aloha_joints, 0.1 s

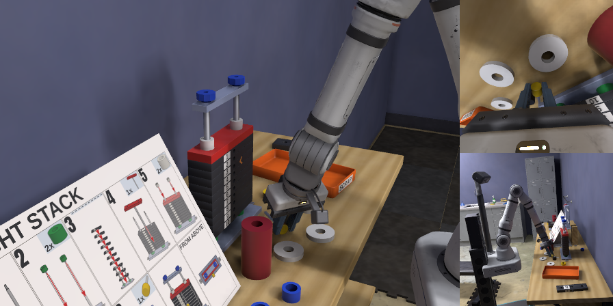R joints 3 17 143 -78 20 127, 424 -92 842, 23 -34 -91, 82 57 0, 22. Torso joints 439. Camera 347 801 1378, 19 -90 -39, -98 -21 0
[0.052, 0.294, 2.504, -1.358, 0.344, 2.216, 0.20, 0.439]

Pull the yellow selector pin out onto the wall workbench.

[0.052, 0.295, 2.504, -1.357, 0.343, 2.215, 0.45, 0.439]
